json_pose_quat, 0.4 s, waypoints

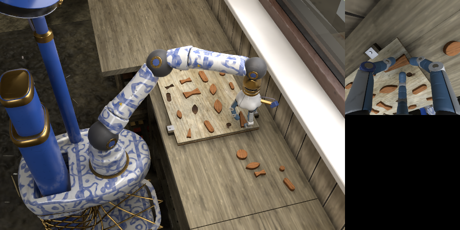R 583 -68 851, 0 1 -100, -91 -41 0, 36, tips 0 -26 147, 22 13 146, -23 13 147. Base. Camera 90 -921 1943, 16 64 -75, 97 -25 0
{"arm": {"position": [0.583, -0.068, 0.851], "rotation": [0.003, -0.838, 0.545, 0.000], "gripper": 0.036, "thumb": [0.000, -0.026, 0.147], "index": [0.022, 0.013, 0.146], "middle": [-0.023, 0.013, 0.147]}, "base": [0.000, 0.000, 0.000]}

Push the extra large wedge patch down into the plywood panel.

{"arm": {"position": [0.584, -0.059, 0.853], "gripper": 0.023, "thumb": [0.000, -0.018, 0.147], "index": [0.017, 0.010, 0.147], "middle": [-0.016, 0.009, 0.147]}}
